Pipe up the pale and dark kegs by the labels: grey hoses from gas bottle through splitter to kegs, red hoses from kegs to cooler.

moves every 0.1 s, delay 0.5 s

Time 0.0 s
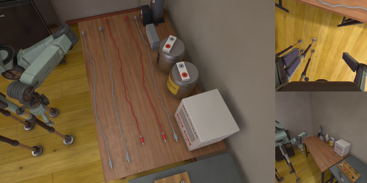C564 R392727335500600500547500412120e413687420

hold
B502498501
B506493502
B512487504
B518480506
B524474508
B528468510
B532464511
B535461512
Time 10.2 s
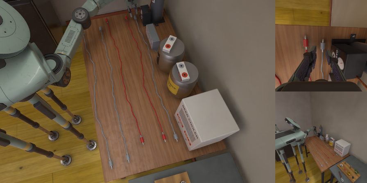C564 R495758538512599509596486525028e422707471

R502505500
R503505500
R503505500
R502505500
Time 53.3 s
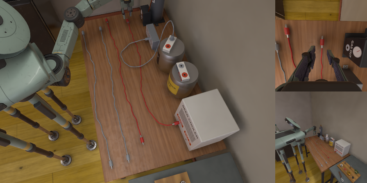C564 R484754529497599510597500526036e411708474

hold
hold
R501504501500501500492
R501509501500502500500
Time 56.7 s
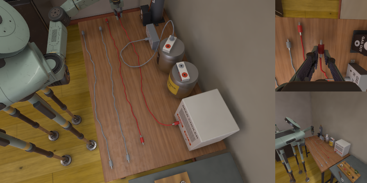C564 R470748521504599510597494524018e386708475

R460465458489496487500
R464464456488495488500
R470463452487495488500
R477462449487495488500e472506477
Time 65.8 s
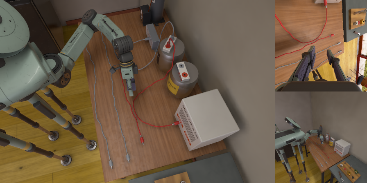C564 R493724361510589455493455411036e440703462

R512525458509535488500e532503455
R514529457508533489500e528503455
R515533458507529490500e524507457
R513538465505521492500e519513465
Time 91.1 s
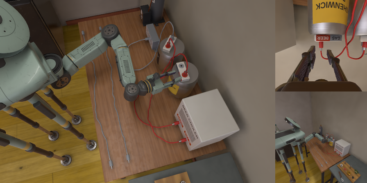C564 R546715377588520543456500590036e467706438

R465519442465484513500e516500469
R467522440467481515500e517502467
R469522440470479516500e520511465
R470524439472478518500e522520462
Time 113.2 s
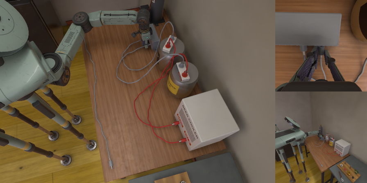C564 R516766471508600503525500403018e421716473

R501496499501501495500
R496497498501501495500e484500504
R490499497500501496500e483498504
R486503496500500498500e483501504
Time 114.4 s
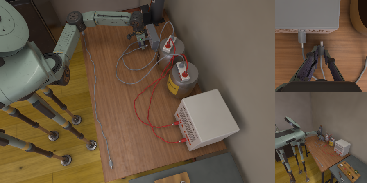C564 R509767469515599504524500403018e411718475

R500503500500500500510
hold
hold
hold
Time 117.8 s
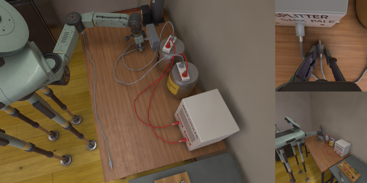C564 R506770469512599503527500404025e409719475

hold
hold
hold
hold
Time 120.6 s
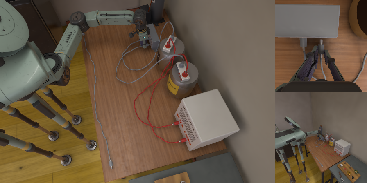C564 R513765471512599503524500403018e416717474

R502500500
R504499501
R507499501501500499500
R509499502501500498500
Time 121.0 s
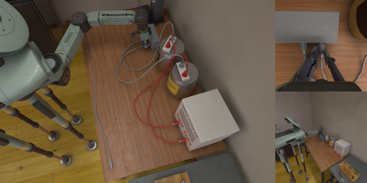C564 R515765471512599503524500403018e418717473

R511499502501500496500
R511498502
R513498502501500495500
R515497503
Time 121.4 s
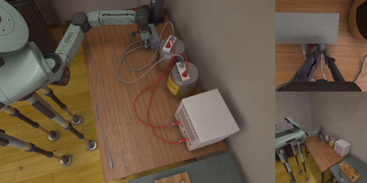C564 R516765471511599502524500403018e419717473

hold
hold
R508498501501500496500
R505499500501500498500
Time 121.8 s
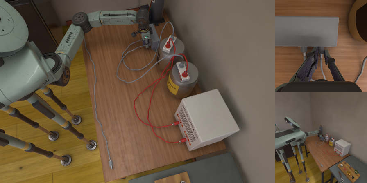C564 R517765472512599503524500403018e420717473

R502499500500500499500
R500500499500500500500
hold
hold
R500500499500501500518
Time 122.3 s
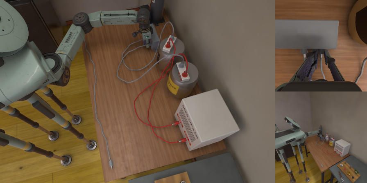C564 R518765472512599503525500403018e421717473

hold
hold
R500500500
hold
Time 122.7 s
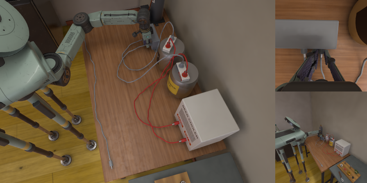C564 R518765472512599503525500403018e421717473

hold
hold
hold
R500499500
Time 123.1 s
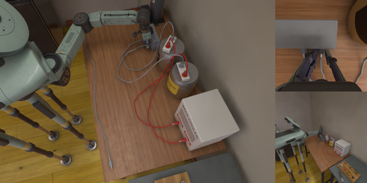C564 R518765471512599503524500403029e421717473

R499492500
R498484500
R493473500500499500500e496483500
R487466501500497500500
R472466506500492500500
R458473510501486499500
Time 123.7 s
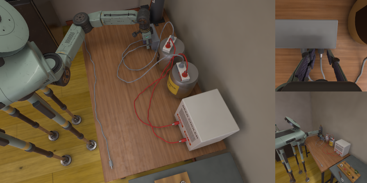C564 R518765472512599503524500403036e421717473

R445480514501479499500e448489507
R437484516501474499500e441488504
R435489517501472500500
R434493518501471500500
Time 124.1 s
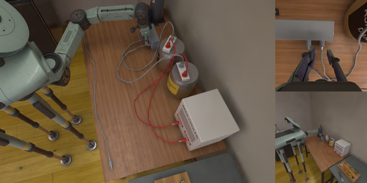C564 R515755472512599503526500404036e419711473

R433495518502471500500
R433496518502471500500e441495488
R433498518501471500500e438482480
R434499518501471499500e441480475
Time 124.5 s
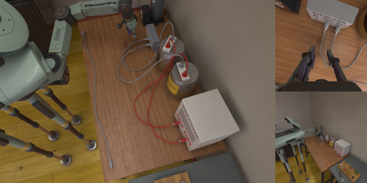C564 R491745478512599509556501417036e399707475

R433501518501471500500e446490474
R433503518501471500500e450500474
R435504518502471500500e455502473
R435507518502472499500e458504471
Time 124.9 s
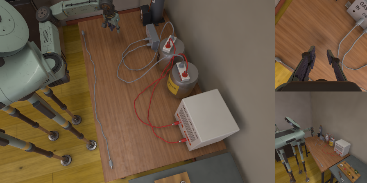C564 R463742486508598517585502447036e373706473

R436512517501474499500e461508471
R442517515501477500500e466510473
R455524512501484500500e475513479
R470529508501491501500
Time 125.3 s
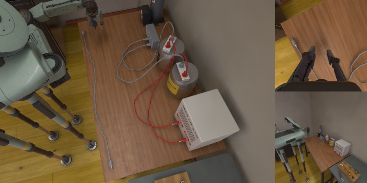C564 R438743492502598520598501482036e350701462

R487527504
R497520501
R500511500
hold
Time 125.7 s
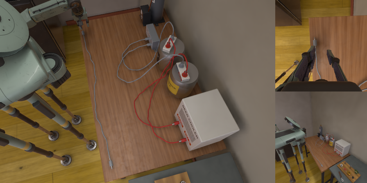C564 R409749500495597522597500523036e333704450

hold
hold
hold
R501504499500500500492
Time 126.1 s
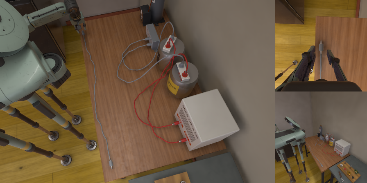C564 R404759502494597522596500527036e328710446

R501508498
R501514498
R501518498
R501520499
R500516500
R500511499
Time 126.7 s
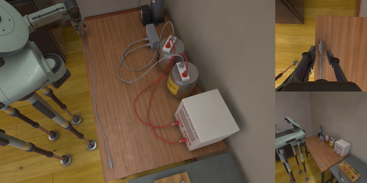C564 R404760501493597522596500527034e328711446

R500507499
hold
hold
R500500500500500500482
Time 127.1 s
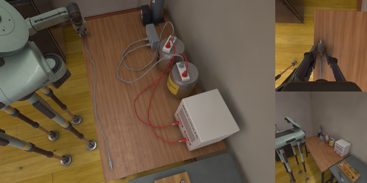C564 R404767501493597522596500527028e328715447

hold
hold
hold
hold
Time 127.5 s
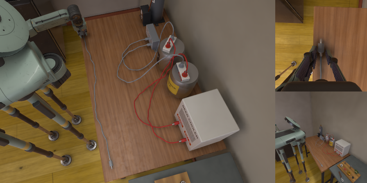C564 R404770501493597522596500527028e328717447

hold
hold
hold
R500492500
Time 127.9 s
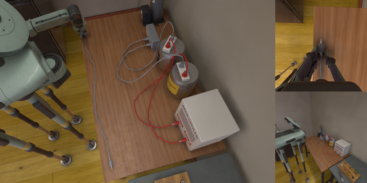C564 R404770500493597522596500527018e328717447

R500483501
R503472502500502500500
R508465503500504500500
R520468508500510500500e513484512
R533476513500517500500e523485520
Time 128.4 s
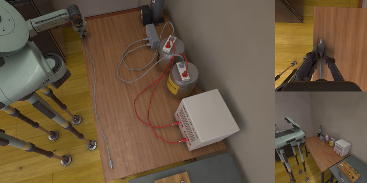C564 R404770500493597522596500527018e328717447

R548487519500526500500e531492527
R557494522500532500500e537501531
R561501523501535499500e541507531
R563504524501537499500e544508529
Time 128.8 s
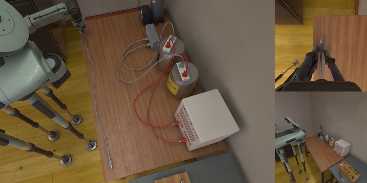C564 R407758501495597523597500523018e329713448

R563507524501537499500e545510526
R564509524501538499500e551510525
R563511523501537499500e552510521
R564511523501537499500e558510519
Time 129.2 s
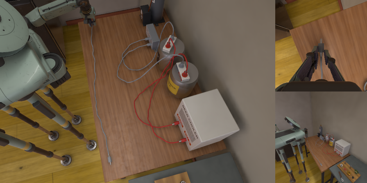C564 R428753510503597522599500483018e342709458

R563511522501536499500e562508515
R559512521502533500500e564507510
R556512519502526500500e563505505
R548511515501517499500e554502500
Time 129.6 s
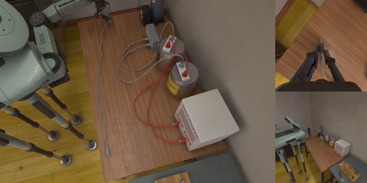C564 R454755519515597517576499435018e362712470

R535509511501509499500e541501498
R522507507e525504497
R510504504
hold
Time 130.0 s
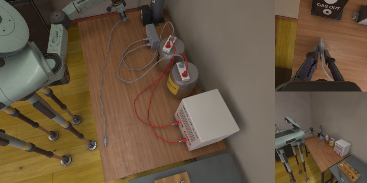C564 R480760528521597507535499406018e388716476

hold
hold
hold
R500500500
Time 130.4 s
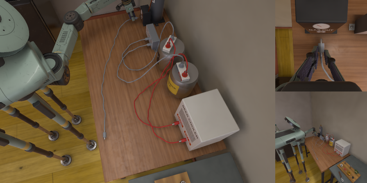C564 R494763532523597505524499403018e407717476

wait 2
R506500501
R511500502
R512500502
R508500502
R505500502
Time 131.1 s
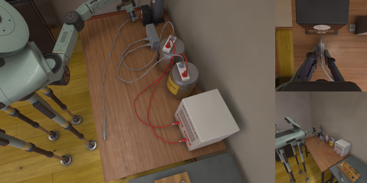C564 R494763532523597505525500403018e408717475

R504500501
hold
hold
R502500501
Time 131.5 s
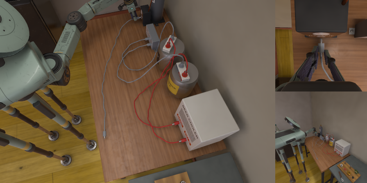C564 R497763533523597505525499403018e413717475

R503500501
R506499501501500499500
R510499501501500498500
R513499501501500497500
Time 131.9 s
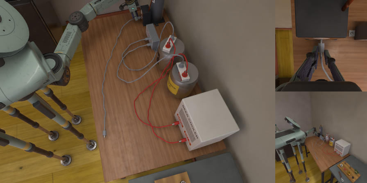C564 R499763533523597505525500403018e415717474

R514499501501501496500
R516499500502501495500
R518498500502501494500
R518498500
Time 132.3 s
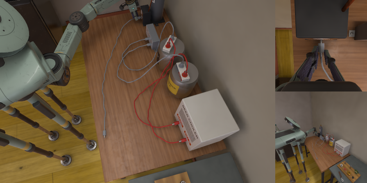C564 R499763533522597505525500403018e416717474

R515499500
R509499500501500498500
R505500500500500500500
R502500500500500501500
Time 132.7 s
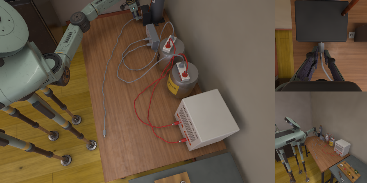C564 R500763533523597505524499403018e417717474

R500500500
R499500500500500500500
hold
hold
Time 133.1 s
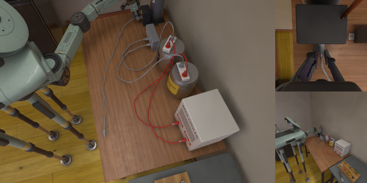C564 R502763534524597506525500403018e418717473

hold
R499500500500500500518
hold
R499500500
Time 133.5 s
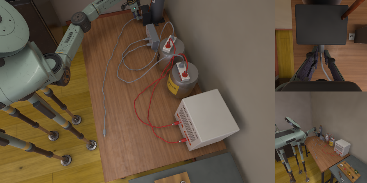C564 R502763534523597506525500403018e419717473

hold
hold
hold
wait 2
R500499500
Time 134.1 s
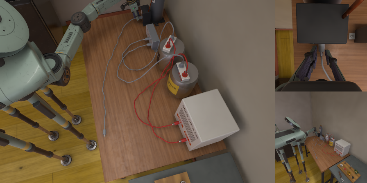C564 R501763534523597506525500403029e418717473

R498493500
R497485499
R495476496
R494470489500501500500
R494472475500502501500e479485503
R496477460500504501500e473488504
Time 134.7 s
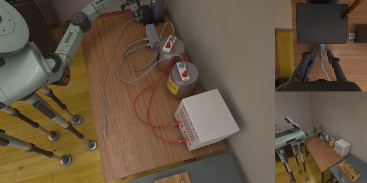C564 R501763534523597506525500403036e418717473

R497483446500508501500e467494503
R497487437500512500500e469496503
R496490433500515501500
R495492434499517501500
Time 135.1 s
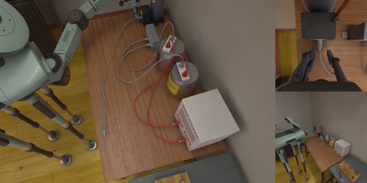C564 R499753530523597506524500403036e415713474

R495494431499519502500
R494496433499519502500e489499500
R493497431500519502500e492498500
R492497433500519501500e496499500
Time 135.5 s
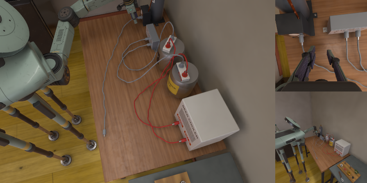C564 R497746508523597505511502401036e402709475

R492498433499519501500e500501500
R491498432499519501500e504500500
R490498433500519501500e508500500
R488499433500519502500e511498500
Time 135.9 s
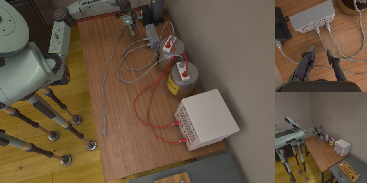C564 R495743479521598500485503401036e396709476

R488500433499519502500e516497499
R488500434499518502500e520497499
R486500432500519501500e524496498
R485500433500519501500e529494496
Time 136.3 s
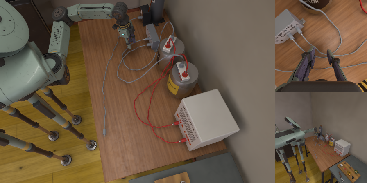C564 R491742451519598495459504409036e395708476

R485501434500518501500e533492494
R484501433500519502500e540490491
R482501434500519502500e543489488
R482502435499518501500e545489484
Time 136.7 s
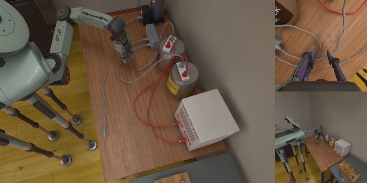C564 R485742423515599492437503423036e401707475

R481503434499519501500e550488478
R481503435500519502500e554486472
R480504434500519501500e556485465
R478505434500518501500e555485459
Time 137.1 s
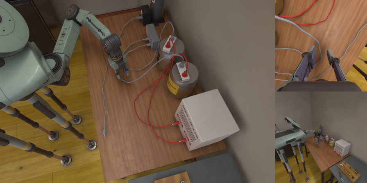C564 R479742399512599490420503440036e415703472

R478507436499517501500e552486453
R478508438499516501500e549488449
R478512438499513501500e552502443
R478516442499509501500e548510441
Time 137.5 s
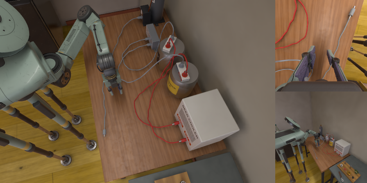C564 R470744369506599489406502466036e435697463

R483520456499505501500
R488522470499503500500
R495522485499501500500
R498518494
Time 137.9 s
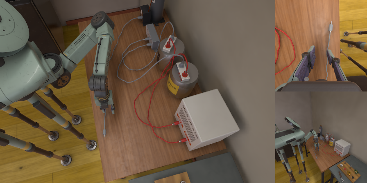C564 R461746346503599488401501487036e457690444

R500510500
hold
hold
hold
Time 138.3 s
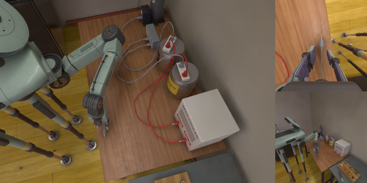C564 R453756327501599489400500497036e472692423

hold
R501504500500500500492
R501509500500499500500
R500515499
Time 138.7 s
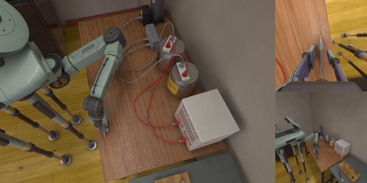C564 R453759326501599488400500497036e473694422

R500518499500498500500
R500518500
R500516500
R500512500
R500507500
R500503501
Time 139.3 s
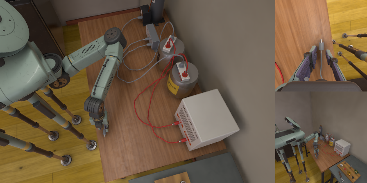C564 R454763326501599488400500496028e474696422

hold
R500500500
R500500499500500500482
hold
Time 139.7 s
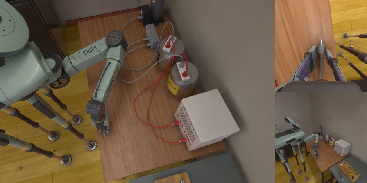C564 R454770326501599488400500494028e475699421

R500500500
hold
hold
hold
